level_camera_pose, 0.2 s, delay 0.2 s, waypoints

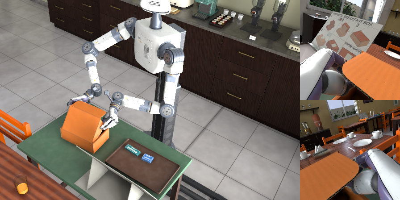R -394 1308 1492, -16 52 -84, -96 -27 1, 0, tips 19 42 124, 24 62 127, 6 53 126, -10 43 56, -22 42 51. L -202 1309 1384, -64 52 -57, -51 27 82, 0, tips 19 -42 124, 24 -61 128, 6 -52 124, -10 -43 56, -22 -42 51. Base. Camera 1445, 4 62 79, 100 -7 0
R402827623484552416404473501000t500500500i500500500m500500500r500500500l500500500 L450827596436552443449527582000t500500500i500500500m500500500r500500500l500500500 B500500500

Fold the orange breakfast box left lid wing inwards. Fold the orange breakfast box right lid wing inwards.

R403833624486545412406465497001t495515493i498484495m500492496l501499501 L450833598431545443454534582000t495487494i496519493m500503498r500501500l501501501
